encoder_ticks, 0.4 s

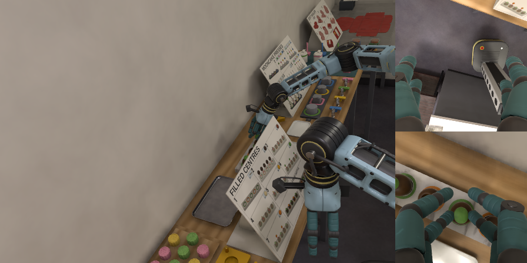R joints 72 55 -90 79 -109 45 -66, 629 -328 938, 49 7 -87, 14 -99 0, 18, tips 19 -17 131, 19 17 131, -19 17 131, -19 -17 131. L joints 152 76 -128 107 110 -108 119, 394 380 1225, 0 0 -100, 0 -100 0, 112, tips 19 66 131, 19 -66 131, -19 -66 131, -19 66 131. Torso joints 785. Base. Camera 427 865 1823, 30 -77 -56, -95 -23 -19
2872,2670,1020,2946,803,2564,1296,18,19,-17,131,19,17,131,-19,17,131,-19,-17,131,3778,2908,589,3260,3295,823,3403,112,19,66,131,19,-66,131,-19,-66,131,-19,66,131,785,0,0,2048

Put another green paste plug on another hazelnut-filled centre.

2853,2664,1015,2934,795,2541,1298,17,19,-17,131,19,17,131,-19,14,130,-19,-14,131,3778,2908,589,3260,3295,823,3403,112,19,66,131,19,-66,131,-19,-66,131,-19,66,131,785,0,0,2048
